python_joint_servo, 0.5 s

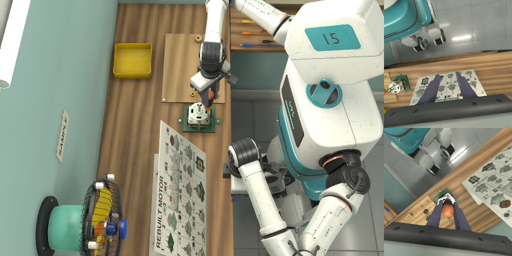R joints 103 48 -85 122 -75 97 -48, 357 -175 223, -1 0 -100, 83 55 -1, 31. L joints 109 48 -79 121 -66 104 -111, 339 177 283, 0 0 -100, 16 99 0, 51. Torso joints 371. Base. Camera 526 628 1578, -6 -46 -89, -99 14 -1
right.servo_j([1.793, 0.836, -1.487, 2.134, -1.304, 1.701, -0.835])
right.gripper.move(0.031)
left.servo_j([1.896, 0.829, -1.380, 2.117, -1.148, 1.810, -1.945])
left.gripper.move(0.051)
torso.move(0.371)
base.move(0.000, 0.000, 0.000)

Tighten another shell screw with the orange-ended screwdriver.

right.servo_j([1.861, 0.836, -1.574, 2.120, -1.292, 1.650, 0.299])
right.gripper.move(0.022)
left.servo_j([1.895, 0.829, -1.381, 2.118, -1.149, 1.809, -1.945])
